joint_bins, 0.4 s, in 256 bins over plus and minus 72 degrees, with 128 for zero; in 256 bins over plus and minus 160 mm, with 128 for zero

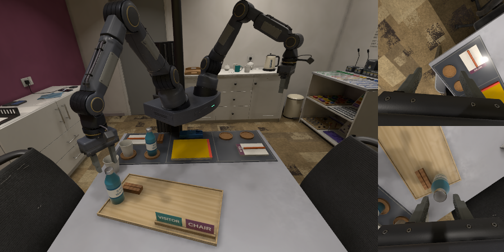R joints 64 25 -10 93 -2 44 -77, 193 -632 188, 0 0 -100, 9 -100 0, 48. L joints -21 35 -23 85 -8 63 6, 519 202 312, 0 0 -100, 0 -100 0, 76. Torso joints 590. Base. Camera 736 -811 581, -58 67 -46, 76 64 -3

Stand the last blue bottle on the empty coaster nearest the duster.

129 130 128 129 128 126 128 113 128 128 128 128 128 128 128 176 128 128 128 128
